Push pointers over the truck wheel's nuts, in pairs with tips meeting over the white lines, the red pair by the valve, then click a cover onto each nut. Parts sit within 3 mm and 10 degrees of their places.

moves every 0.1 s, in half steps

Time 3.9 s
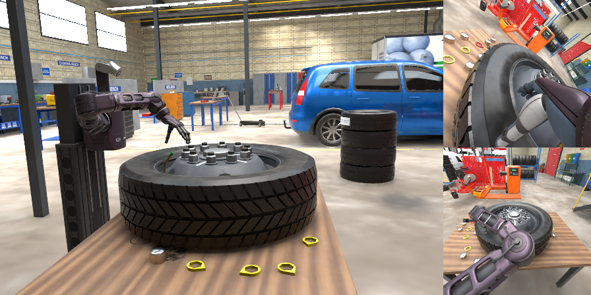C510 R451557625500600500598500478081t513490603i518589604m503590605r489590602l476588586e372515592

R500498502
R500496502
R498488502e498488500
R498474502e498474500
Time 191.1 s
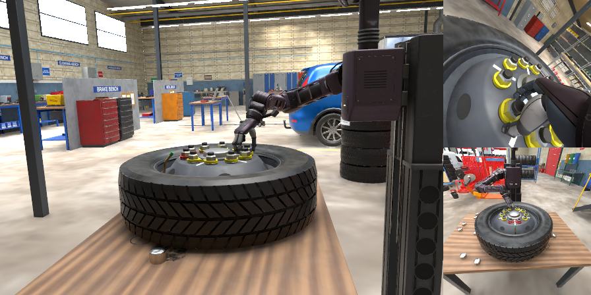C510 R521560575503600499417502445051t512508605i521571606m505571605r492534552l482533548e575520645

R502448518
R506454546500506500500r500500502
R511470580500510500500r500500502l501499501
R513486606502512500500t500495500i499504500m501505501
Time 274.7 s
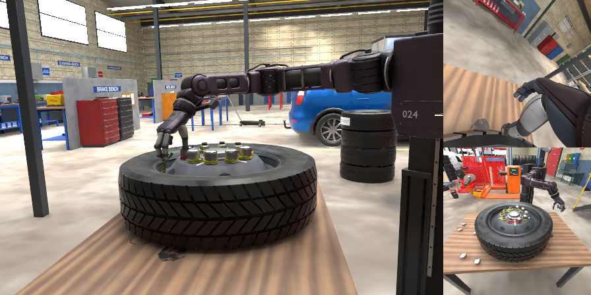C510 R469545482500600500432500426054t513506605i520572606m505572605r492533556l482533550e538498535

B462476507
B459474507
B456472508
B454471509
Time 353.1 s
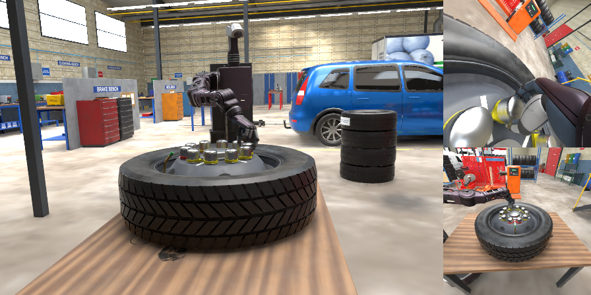C510 R522556573491598484589501454035t510514604i520563605m505560605r492536547l482535543e474510647

R500524502m500484494
R500512502e498496500
R500502502
R500494502
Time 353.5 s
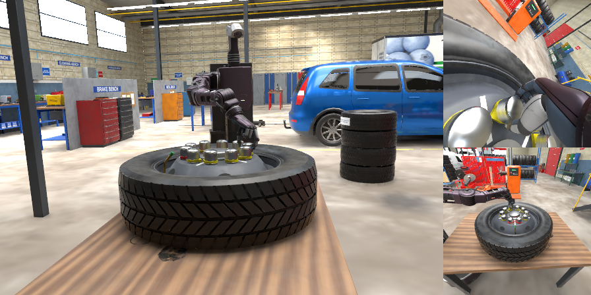C510 R522556573491598485589502454035t511514604i520563605m505559604r492536547l482535543e474509647

R500488504
R500488504
hold
hold
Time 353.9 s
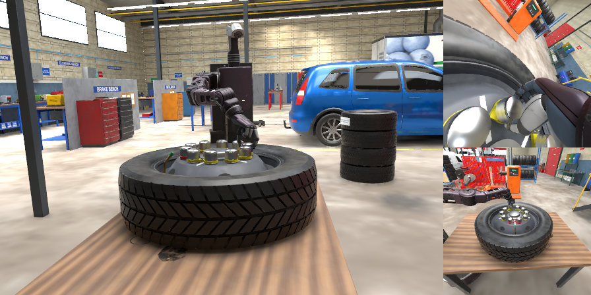C510 R522556573490598486589502454035t512514604i521563605m505560605r492536547l482535543e473509647

R500496504t501518497i499491499m500492498
R500500504t500499500i500499500m500499500
Rt500498500i500502500m500502500
Rt500496500i500504500m500503500
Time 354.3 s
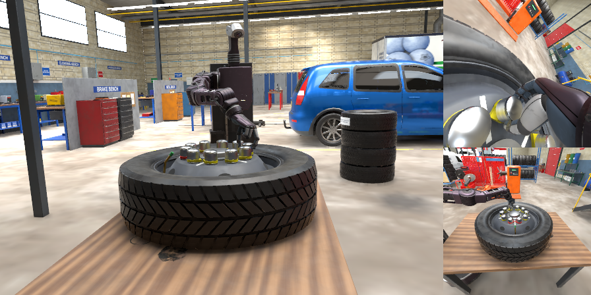C510 R521556573490598485589502454040t512512604i521566605m506562605r492536547l482535543e473509647

R502500504t500491499i499510499m500510499r500500501l500500501
R502500504t501492500i499510500m500512500r500499504l500499503
Rt501496500i499504500m500509500r500499503
Rt501500500i500499500m500502500r500499505l501498504
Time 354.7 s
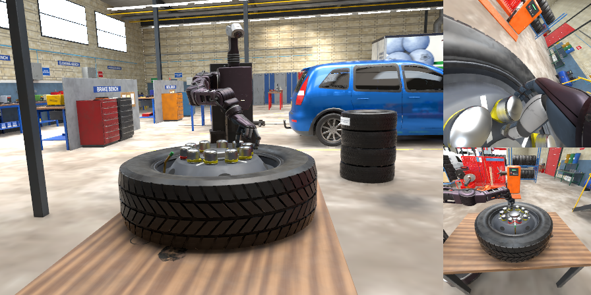C510 R521556573490598486589502454057t512505604i520574605m506574605r492535550l482534546e473509647

Rt500502500r500499504l500500502
R502494502r500499504l500500501
R502482502l500500501
R502466502l501499502
